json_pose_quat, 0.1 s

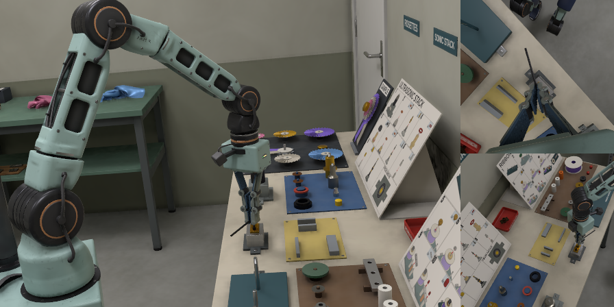R 465 155 78, 0 0 -100, -67 75 0, 3. Base. Camera 131 -1048 646, 23 92 -31, 96 -27 -10
{"arm": {"position": [0.465, 0.155, 0.078], "rotation": [0.002, 0.356, -0.935, 0.002], "gripper": 0.003}, "base": [0.000, 0.000, 0.000]}

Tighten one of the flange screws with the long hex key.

{"arm": {"position": [0.464, 0.156, 0.078], "rotation": [0.002, 0.119, -0.993, 0.001], "gripper": 0.000}}
